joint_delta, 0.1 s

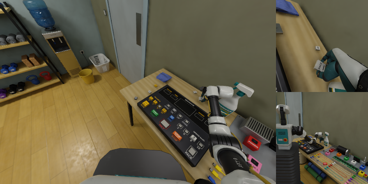R joints 30 30 69 21 -64 8, 570 -495 42, 0 0 -100, 95 -31 0, 18, tips 15 24 124, 15 70 125, 6 44 70, -10 40 62, -21 39 56. Torso joints 399. Base. Camera 77 -1 649, 66 4 -75, 5 -100 0

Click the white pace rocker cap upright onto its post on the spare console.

R478503617453401605485t501511498i501489498m500500497r500500497l500500498 B500500500
